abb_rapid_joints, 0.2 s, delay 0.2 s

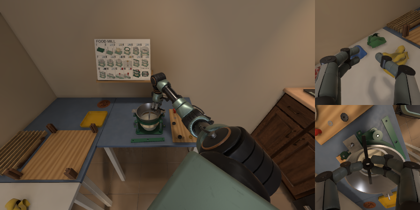R joints 32 42 73 36 -107 -116, 526 -536 209, 2 -1 -100, -24 97 -1, 14, tips 0 -17 129, 12 14 130, -12 14 130. L joints -17 11 128 -31 -52 108, 508 366 244, 84 43 -34, 29 -87 -39, 32, tips 0 25 145, 12 -24 147, -12 -24 147. Torso joints 805. Base. Head -48 40. Camera 110 -65 776, 51 -57 -64, -75 -66 0
T_ROB_R: MoveAbsJ [31.9,41.9,72.8,36.5,-107.0,-115.8], vmax, fine, tool0;
T_ROB_R: g_MoveTo 14.1;
T_ROB_R: Set_thumb [0.0,-17.1,128.9];
T_ROB_R: Set_index [11.5,14.1,130.2];
T_ROB_R: Set_middle [-11.5,14.0,130.2];
T_ROB_L: MoveAbsJ [-17.4,10.9,127.8,-31.4,-51.9,108.2], vmax, fine, tool0;
T_ROB_L: g_MoveTo 32.2;
T_ROB_L: Set_thumb [0.0,25.1,145.4];
T_ROB_L: Set_index [11.5,-24.4,147.0];
T_ROB_L: Set_middle [-11.5,-24.0,146.7];
Set_torso [804.7];
Set_base [0.0,0.0,0.0];
Set_head [-48.4,40.0];

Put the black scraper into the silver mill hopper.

T_ROB_R: MoveAbsJ [41.9,30.6,54.7,23.6,-98.8,-143.4], vmax, fine, tool0;
T_ROB_R: g_MoveTo 0.0;
T_ROB_R: Set_thumb [0.0,-14.4,128.0];
T_ROB_R: Set_index [11.5,11.7,129.1];
T_ROB_R: Set_middle [-11.5,11.6,129.1];
T_ROB_L: MoveAbsJ [-17.6,11.0,128.0,-31.4,-51.8,108.3], vmax, fine, tool0;
T_ROB_L: g_MoveTo 32.8;
T_ROB_L: Set_thumb [0.0,25.7,145.3];
T_ROB_L: Set_index [11.5,-24.5,147.0];
T_ROB_L: Set_middle [-11.5,-24.8,146.7];
